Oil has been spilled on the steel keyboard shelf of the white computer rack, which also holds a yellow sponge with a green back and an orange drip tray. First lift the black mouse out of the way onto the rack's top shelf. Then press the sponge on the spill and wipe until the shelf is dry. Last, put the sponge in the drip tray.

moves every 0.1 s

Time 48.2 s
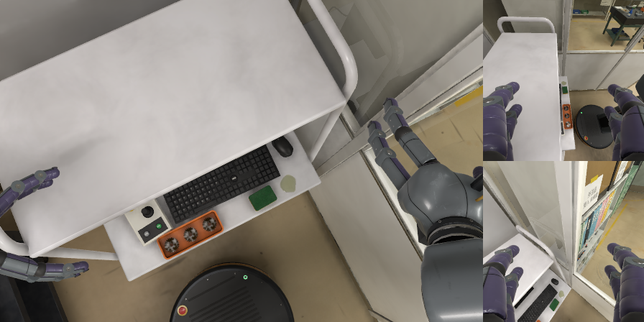C579 R577642286527561574592507461151t522413676i522587676m478587676r478413676e623659175 L425680258571566526537498407151t522588676i522412676m478412676r478588676e355704162

Rt500501500i500499500m500499500r500501500
R499505500t500509500i500491500m500491500r500509500
R498514501499498500500t500512500i500488500m500488500r500512500
R497526503498497499500t500511500i500489500m500489500r500511500
R496538505498496499500t500508499i500490499m500490499r500510499
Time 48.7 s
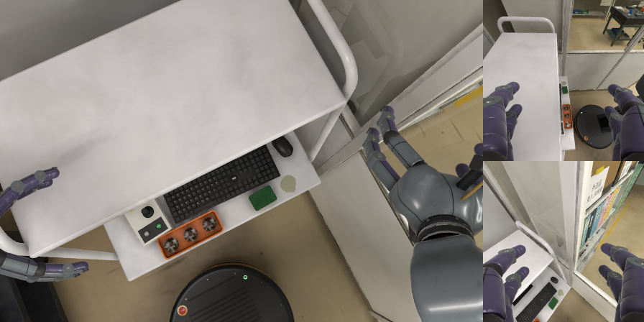C579 R576650287525562574593506464130t522425676i522575676m478575676r478425676e624662174 L425680258571566526537497407151t522588676i522412676m478412676r478588676e355704162

R496546506497495499500t500505500i500489500m500489500r500511500
R495550507497494499500t500505500i500489500m500489500r500511500
R494551506496494500500t500506500i500488500m500488500r500512500
R493552506496494500500t500508500i500489500m500489500r500511500
R494552506497494499500t500508500i500489500m500489500r500511500
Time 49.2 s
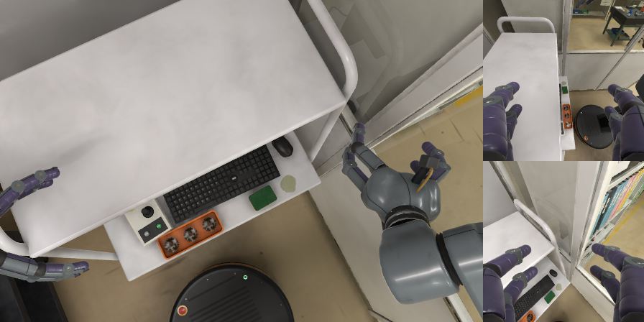C579 R573678291518566573597503474103t522435676i522558676m478558676r478442676e626671168 L425680258571566526537497407151t522588676i522412676m478412676r478588676e355704162

R494551506497493499500t500508500i500488500m500488500r500512500
R494551506496493499500t500509500i500488500m500488500r500512500
R494551506496494499500t500509500i500489500m500489500r500511500
R494552506497494499500t500509500i500495500m500495500r500505500e500504497
R494552506497494500500t500509500i500496500m500496500r500504500
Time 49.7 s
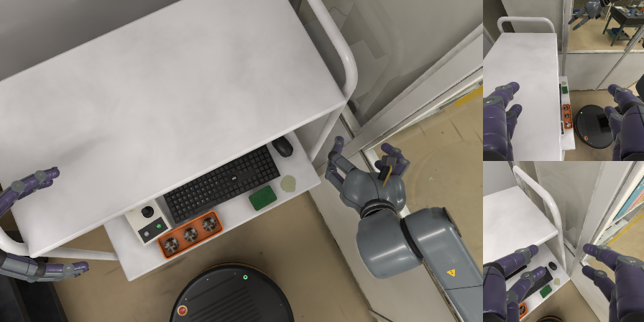C579 R569707294511570570599499486076t522449676i522544676m478544676r478456676e625673163 L425680258571566526537497407151t522588676i522412676m478412676r478588676e355704162

R494551506497494500500t500501500i500499500m500499500r500501500
R494551506497494499500t500508499i500485497m500485497r500515497
R494551507496494499500t500504500i500499500m500499500r500501500e502496514
R494551507496494499500t500505500e503499518
R494552507497494499500t500503500e503499519
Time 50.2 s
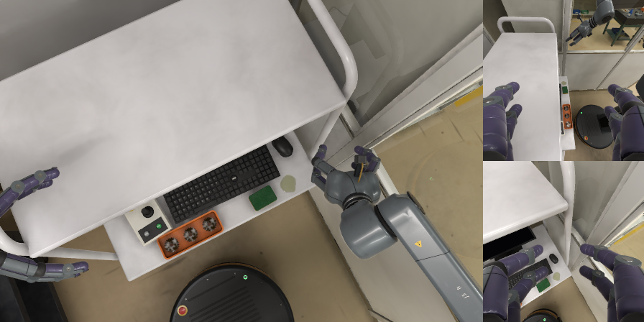C579 R566735298504575566600497497065t522456676i522540676m478540676r478460676e626672169 L425680258571566526537498407151t522588676i522412676m478412676r478588676e355704162

R495552507497494499500t500502500e503499522
R495551506497494499500e503500524
R494551506497494499500e502502529
R494551507497494499500e502505531
R494551507497494499500e501507532
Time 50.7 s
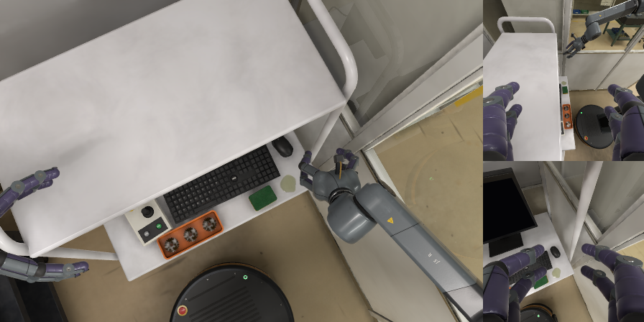C579 R562764301498578562600495509065t522458676i522542676m478542676r478458676e627673183 L425680258571566526537498407151t522588676i522412676m478412676r478588676e355704162

R494552507497494499500e501509532
R494552507497494499500e500511533
R495551506496494499500
R495551506496494499500
R494551507497494499500
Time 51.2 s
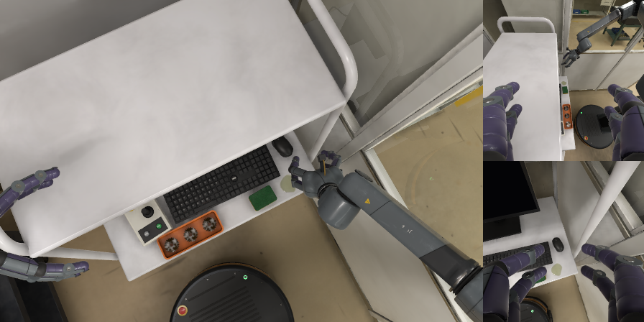C579 R559793305493583556598495520065t522458676i522542676m478542676r478458676e626679202 L425680258571566526537498407151t522588676i522412676m478412676r478588676e355704162

R493551507497494499500
R494551507497494499500
R494551507497494499500
R494551507497495499500
R494551506497495499500
